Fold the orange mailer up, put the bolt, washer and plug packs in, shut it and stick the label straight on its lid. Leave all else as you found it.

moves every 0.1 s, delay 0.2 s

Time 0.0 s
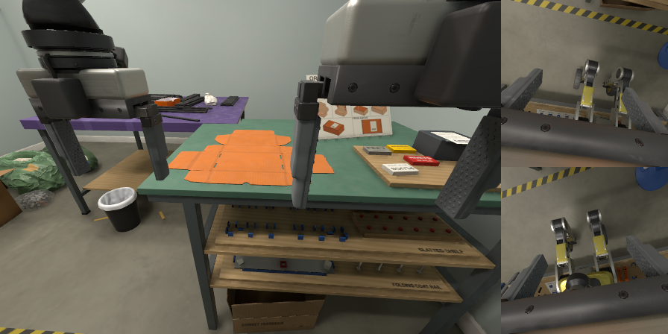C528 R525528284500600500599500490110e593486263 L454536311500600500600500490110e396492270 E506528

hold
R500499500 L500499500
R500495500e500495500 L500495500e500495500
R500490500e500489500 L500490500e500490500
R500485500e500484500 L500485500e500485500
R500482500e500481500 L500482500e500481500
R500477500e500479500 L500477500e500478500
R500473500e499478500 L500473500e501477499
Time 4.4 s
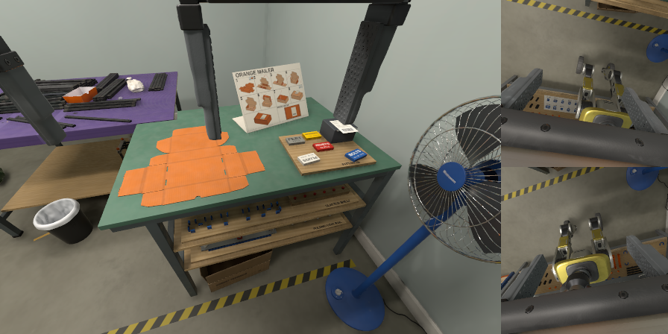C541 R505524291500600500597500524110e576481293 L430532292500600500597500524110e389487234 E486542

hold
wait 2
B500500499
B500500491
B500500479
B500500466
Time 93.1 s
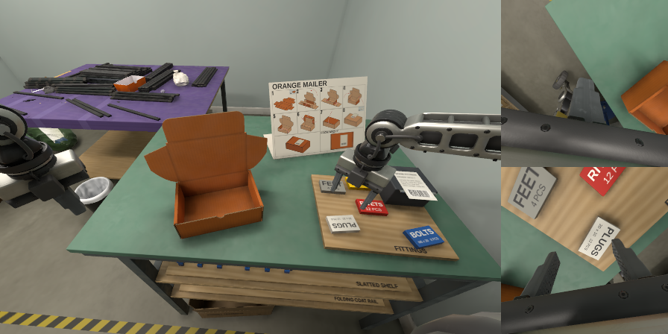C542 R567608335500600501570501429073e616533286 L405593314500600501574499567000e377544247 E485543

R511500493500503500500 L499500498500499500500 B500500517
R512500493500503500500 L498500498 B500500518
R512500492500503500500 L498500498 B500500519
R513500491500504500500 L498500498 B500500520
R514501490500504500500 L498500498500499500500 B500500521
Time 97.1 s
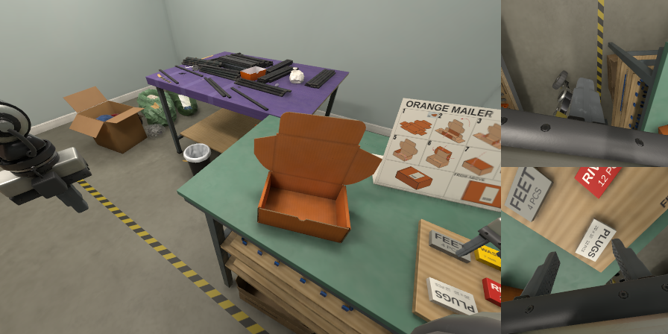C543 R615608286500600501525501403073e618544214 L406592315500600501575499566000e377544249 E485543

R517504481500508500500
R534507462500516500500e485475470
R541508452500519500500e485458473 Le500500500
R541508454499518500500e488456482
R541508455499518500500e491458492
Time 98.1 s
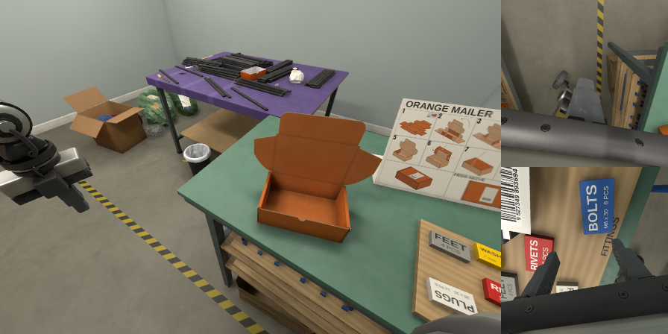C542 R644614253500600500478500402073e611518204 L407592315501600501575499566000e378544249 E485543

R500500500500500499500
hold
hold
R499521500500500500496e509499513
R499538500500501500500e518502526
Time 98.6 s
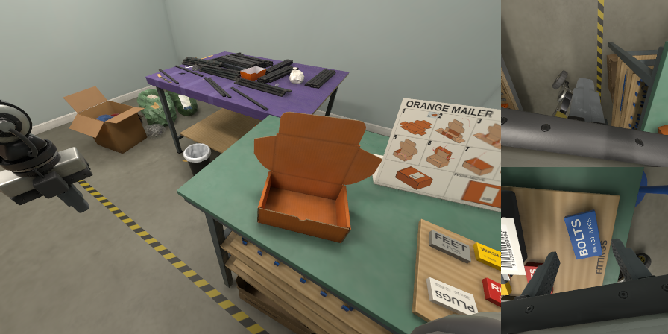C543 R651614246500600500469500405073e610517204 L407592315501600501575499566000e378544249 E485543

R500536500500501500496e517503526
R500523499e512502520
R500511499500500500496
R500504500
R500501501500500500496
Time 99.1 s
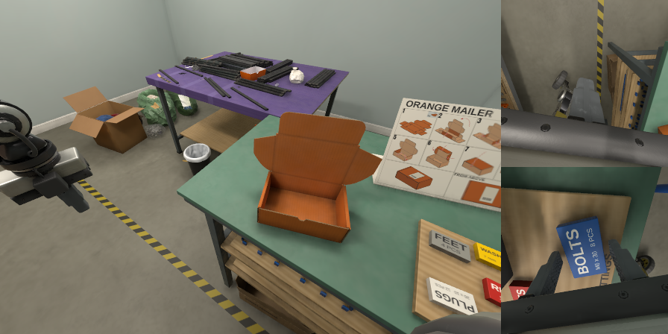C543 R650628246500600500468500405065e617518214 L407592315500600501575499566000e377544249 E485543

hold
hold
R500500500500500500496
hold
R500500500500500500496
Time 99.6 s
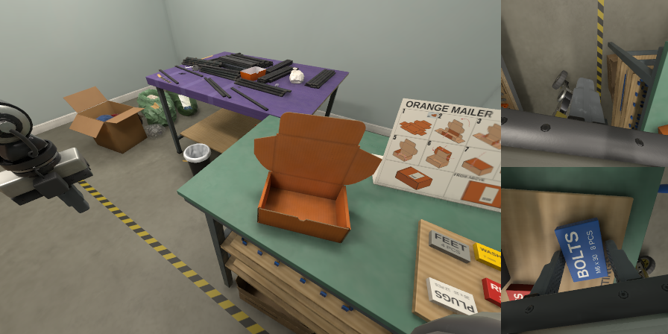C542 R651629246500600500468500405057e617518215 L407592315500600501575499566000e378544249 E485543

hold
R500500500500500500496
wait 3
R500474499
R499448500500499500500e486457501
R494442506500497500500e485446513
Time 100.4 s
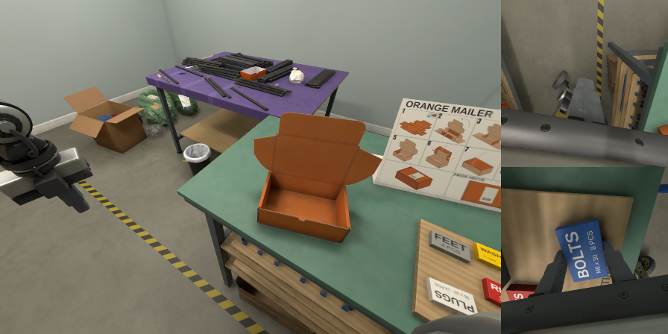C542 R651629246500600500468500405049e617519215 L407592315500600501575499566000e378544249 E485543

R487453515500494501500e486456516
R477471527500488501500
R467486537500483500500
R461495544500480500500
R458499547500478501500
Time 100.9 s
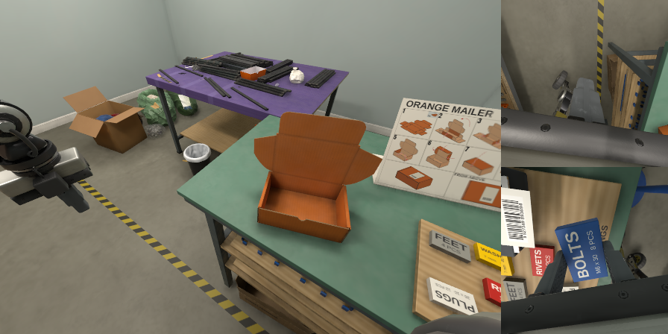C543 R645605252500600500477500403049e610497219 L407592315500600501575499566000e377544249 E485543

R458500548500478501500
R458500547501478500500
R458500548501478500500
R458500548500478500500e512511529
R458500548500478501500
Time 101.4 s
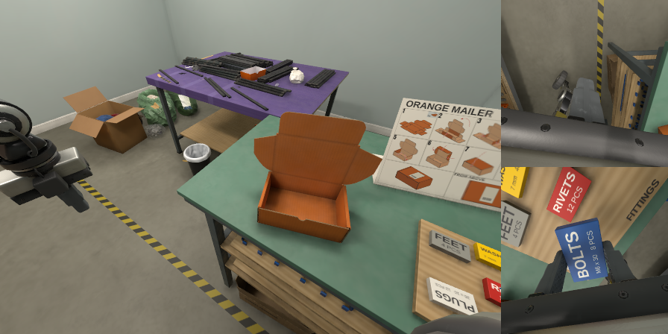C543 R623604277500600499517499401049e613492235 L407592315500600501575499566000e377544249 E485543

R458499548501478501500
R458499548501478500500
R457500547500478500500
R457500546500479500500
R455500544501480501500
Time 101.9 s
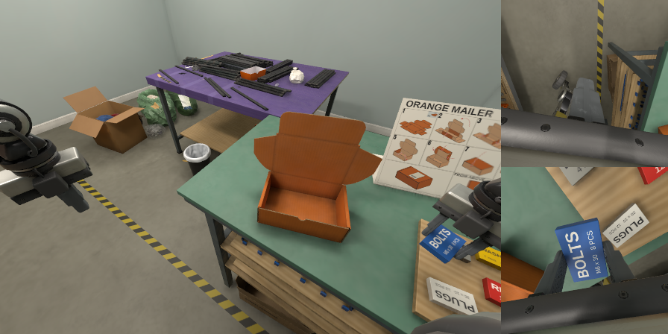C542 R600604303500600500556499417049e620502252 L407592315500600501575499566000e378544249 E485543

R451500539501482501500
R447500532501484500500
R443501526500487500500e481581542
R440502523500488500500
R439502522501488500500
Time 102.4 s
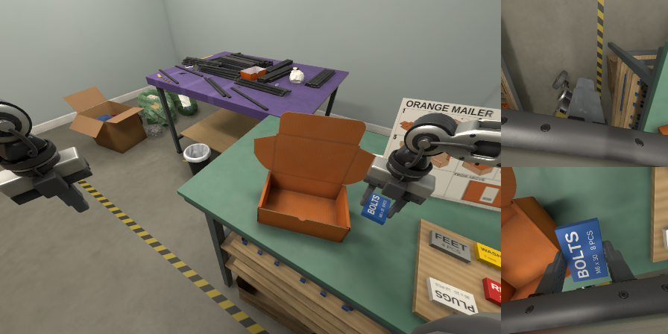C543 R575604325500600500581500442049e623536272 L407592315500600501575499566000e377544249 E485543

R439502520500489500500
R439502520500489500500
R440503521500488500500e452514539
R445508519500489501500e456507532
R454515517501491501500
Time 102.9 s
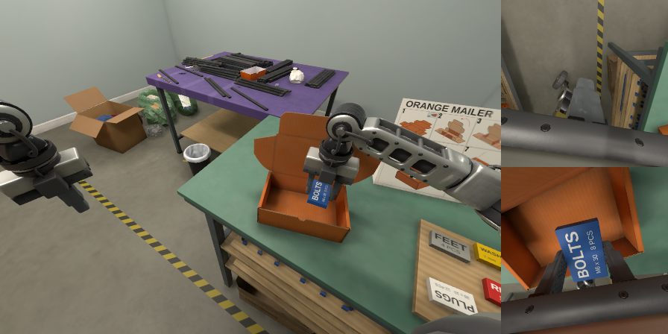C543 R543605337501600499592499460049e600565296 L407592315500600501575499566000e377544249 E485543

R470528511501494501500
R484539507
R495548503
R500549502
R501535501
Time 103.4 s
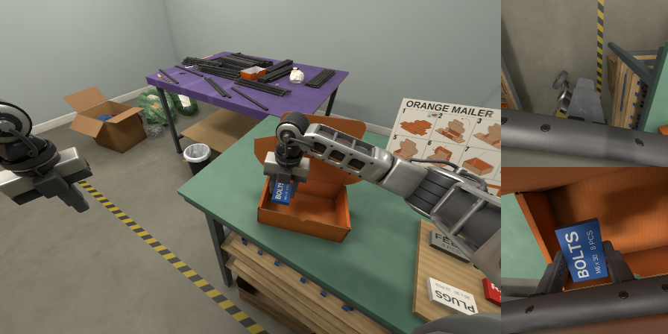C543 R523617344500600500596500473049e583570306 L407592315500600501575499566000e378544249 E485543

R501519500500500500500
R500508500
R500503500500500500510
R500501500500500500508
hold
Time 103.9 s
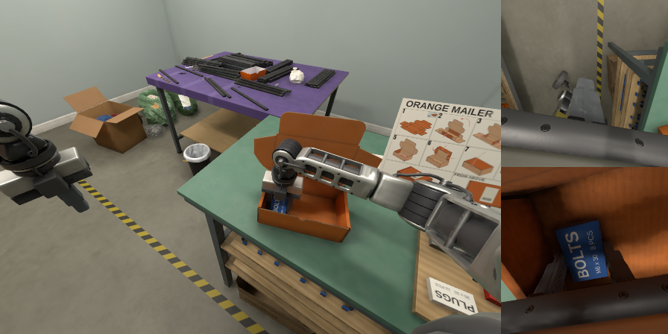C542 R523633345500600500596500473049e581575303 L407592315500600501575499566000e377544249 E485543

hold
hold
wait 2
R500479500
R500459500
R500449498
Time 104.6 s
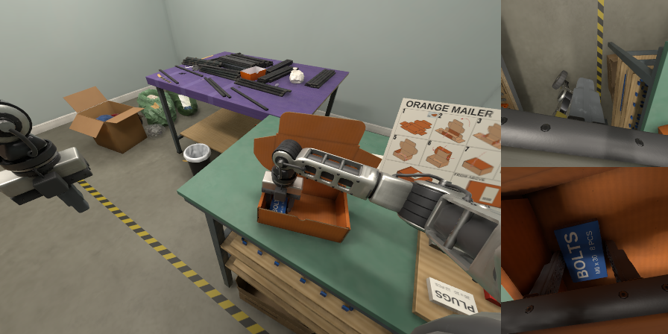C543 R523632345500600500596500473057e581575303 L407592315500600501575499566000e378544249 E485543

R501449494500500500508e504486506
R503453489e506486505
R504462486e510481505
R503479490e508485504
R501493496
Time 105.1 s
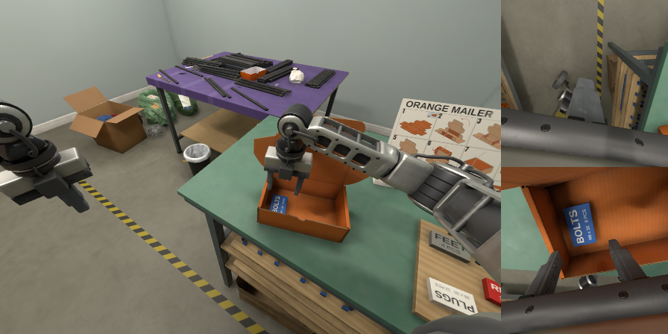C542 R523606342500600501596500473065e584567307 L407592315501600501575499566000e378544249 E485543

hold
hold
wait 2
B500500497
B500500487
B500500473
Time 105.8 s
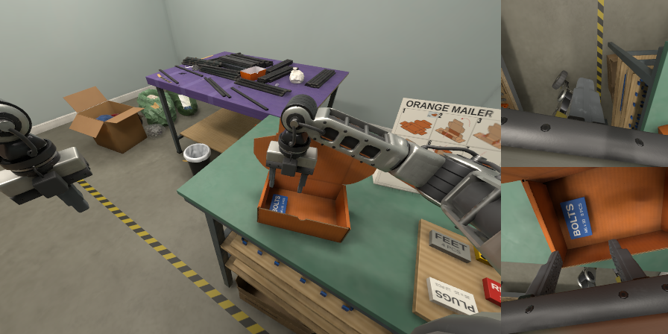C542 R524603340500600500596500473065e586563308 L407592315500600501575499566000e378544249 E485543

L501500501 B500500459
R502500500 B500500447
L501500501 B500500438
B500500431
B500500427
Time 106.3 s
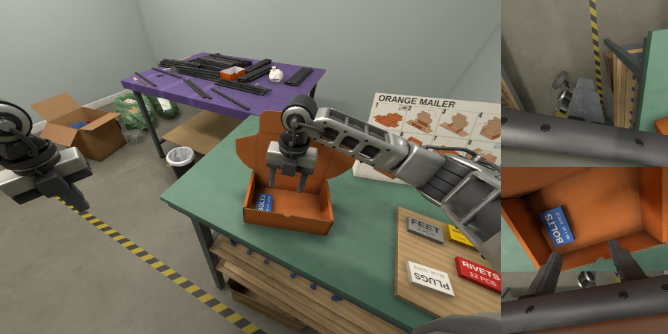C543 R524603340500600500596500473065e587563308 L407592315501600501575499566000e378544249 E485543

B500500425
B500500427
B500500432
B500500439
B500500448
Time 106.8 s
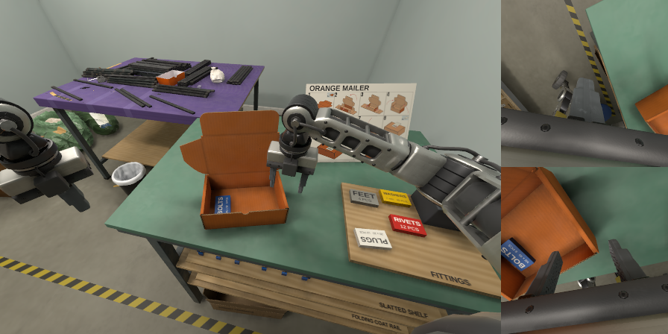C543 R524603340500600500596500473065e587563307 L407592315500600501575499566000e378544249 E485543

B500500460
B500500474
R499500500 L499500499 B500500488
R498500500
L499500499
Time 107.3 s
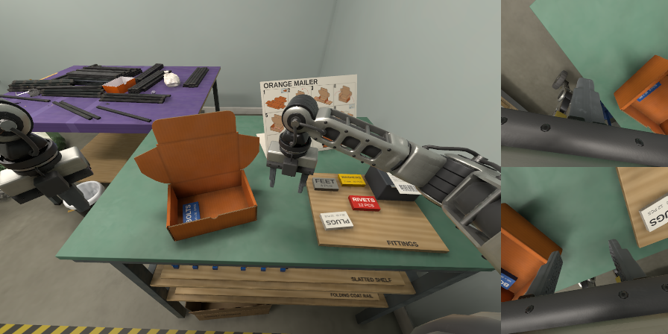C543 R524603340500600500596500473065e586563307 L407592315500600501575499566000e378544249 E485543

hold
hold
R524505512500514500500
R548509523500528500503
R560511528500534500500
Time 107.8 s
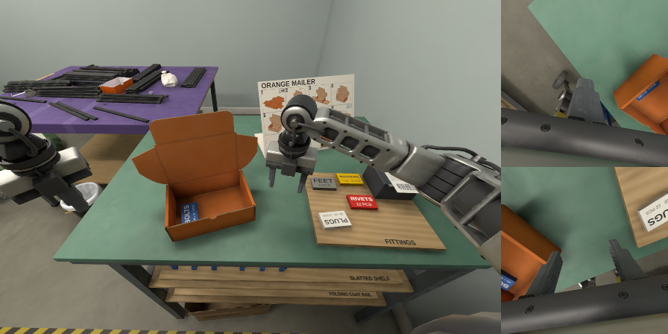C543 R524603340500600500596500473065e586563308 L407592315500600501575499566000e377544249 E485543

R558511528500534500500
R557511528500534500500
R558511527500534500504
R558511527500534500500
R558511527500534500500
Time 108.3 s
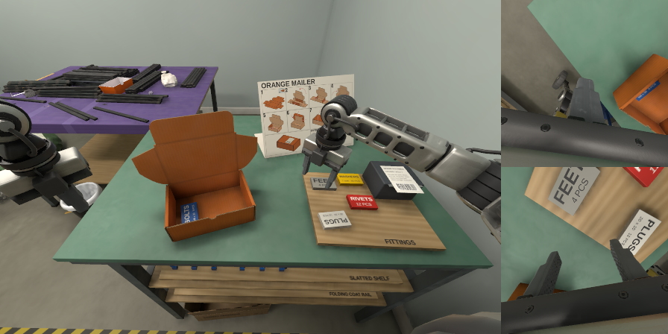C542 R552608354500600500565500424068e599560300 L407592315501600501575499566000e378544249 E485543

R557511528501534499500
R553510526501531499500
R533506516500519500500
R511502506500507500503
hold
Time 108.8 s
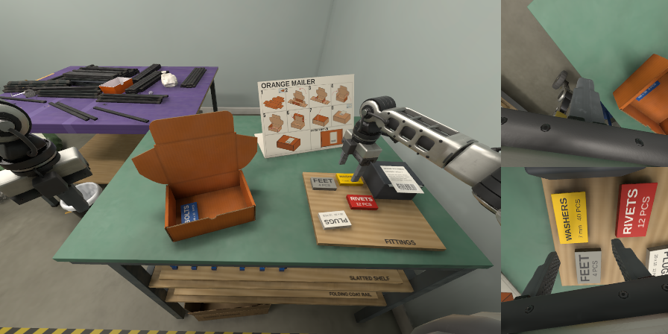C543 R583614368500600500508500400072e602558298 L407592315500600501575499566000e377544249 E485543

hold
hold
hold
R504508503500502500497
R507517505500505500496
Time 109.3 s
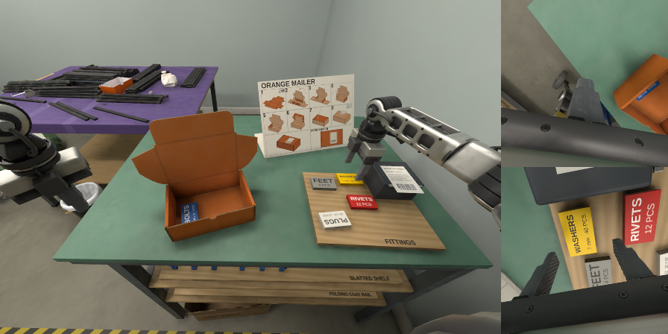C543 R586615369500600500502500400075e601558299 L407592315500600501575499566000e377544249 E485543

R505524504500504500497
R502525501500501500496
R500523500500500499496
R500519500501500499496
R500512500501500500496
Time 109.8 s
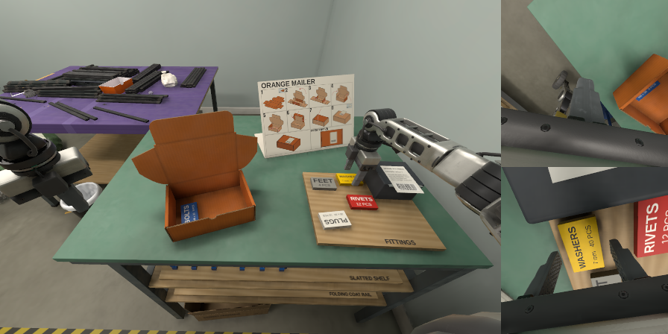C543 R588625371500600500497499400065e598561300 L407592315500600501575499566000e378544249 E485543

R500505500500500500496
R499501500500500500496
R500500500500500500497
hold
R500499500500500500496
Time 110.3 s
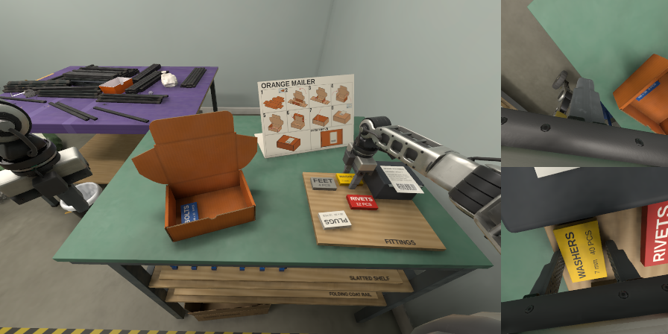C543 R588629371500600500497500400056e597563300 L407592315501600501575499566000e378544249 E485543

hold
R500500500500500500496
hold
R500500500500500500496
hold
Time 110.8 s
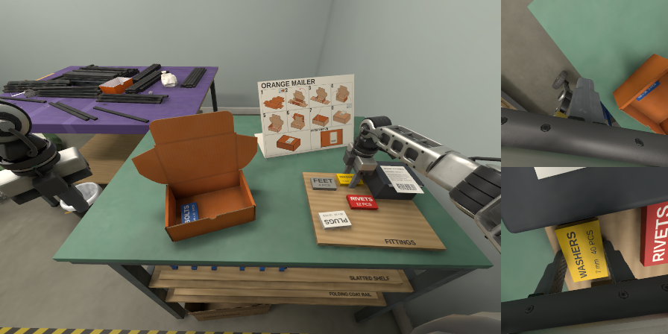C543 R588629371500600500497500400049e597563300 L407592315500600501575499566000e378544249 E485543

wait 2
R500474500
R499449500500499500500
R493442498500496500500
R483453495500490500500
R468470491500482500500e500497502
R454485487499474500500
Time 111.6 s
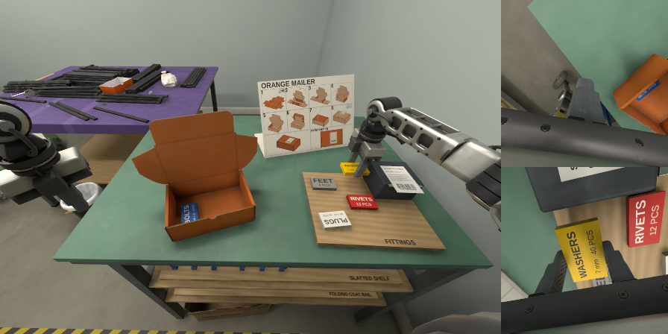C542 R587613371500600500500500400049e601557300 L407592315500600501575499566000e377544249 E485543

R445495484499468500500
R441498483500466500500
R439499482500465501500
R440499482499466501500
R440500482499466500500
